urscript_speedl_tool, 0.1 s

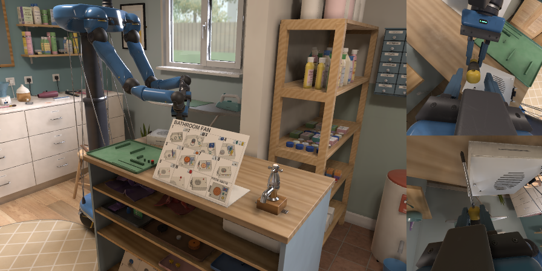R -124 483 1822, 4 75 66, -100 0 6, 26. L -122 426 1886, -5 71 -70, -100 0 6, 52. Base. Camera 639, 1 30 95, 100 -2 0

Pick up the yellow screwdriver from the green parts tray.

speedl(in_tool([-0.001, 0.003, -0.003, -0.01, -0.03, 0.01]), a=5) # right
rq_move(251) # right
speedl(in_tool([-0.001, -0.001, 0.120, 0.00, 0.00, 0.00]), a=5) # left
rq_move(115) # left
set_base([0.000, 0.000, 0.00])
